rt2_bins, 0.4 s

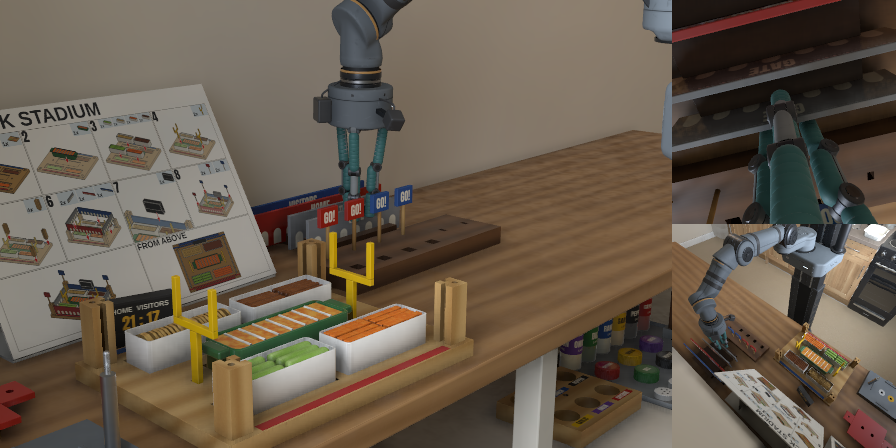R 721 29 57, 3 0 -100, 52 -85 2, 25. Base. Camera -335 1132 456, 68 -68 -27, -71 -71 0

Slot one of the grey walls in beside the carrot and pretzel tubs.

0 128 128 128 128 128 128 238 128 128 128
